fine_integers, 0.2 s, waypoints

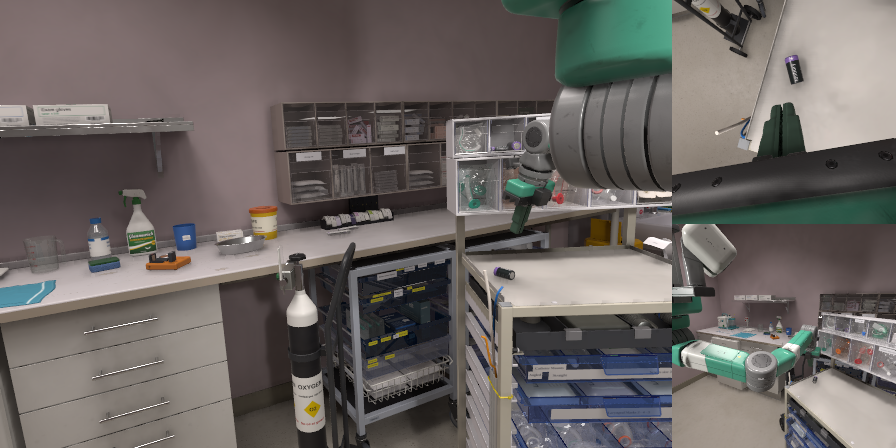R 406 483 1067, 0 33 -95, 100 1 0, 1. Base. Camera -416 -222 1280, 43 89 -18, 90 -44 -6
40554,48294,106733,-20260,-20557,-3403,113,0,0,0

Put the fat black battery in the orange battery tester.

41210,49539,104332,-20068,-20721,-3371,3200,1,1,0
